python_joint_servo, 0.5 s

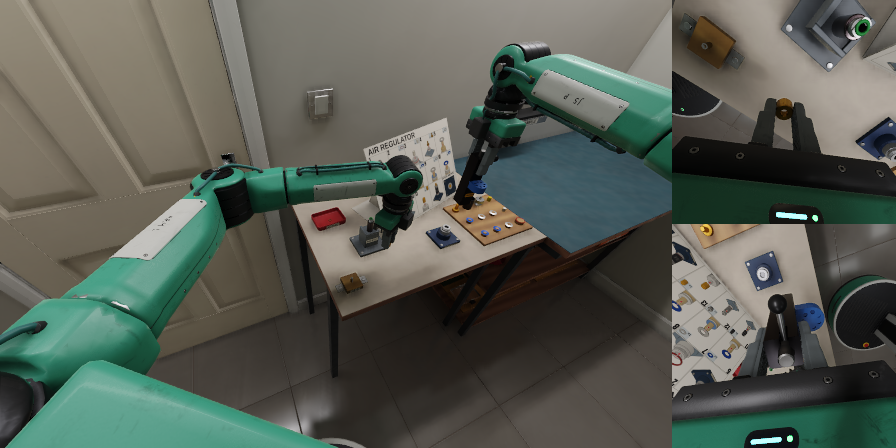R joints 103 19 -94 57 -81 97 -81, 754 -155 308, 0 0 -100, -87 -49 0, 32. L joints 81 16 -86 80 81 -90 130, 640 15 111, 0 1 -100, 91 -41 0, 18. Torso joints 679. Base. Camera 138 22 625, 70 20 -68, 27 -96 0
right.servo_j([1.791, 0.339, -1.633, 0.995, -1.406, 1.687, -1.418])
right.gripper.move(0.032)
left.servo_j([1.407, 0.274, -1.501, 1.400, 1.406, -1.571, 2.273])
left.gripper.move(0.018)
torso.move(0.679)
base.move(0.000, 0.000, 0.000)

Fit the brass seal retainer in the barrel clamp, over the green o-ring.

right.servo_j([1.794, 0.338, -1.632, 0.994, -1.405, 1.690, -1.418])
right.gripper.move(0.021)
left.servo_j([1.482, 0.295, -1.435, 1.232, 1.449, -1.646, 2.678])
left.gripper.move(0.012)
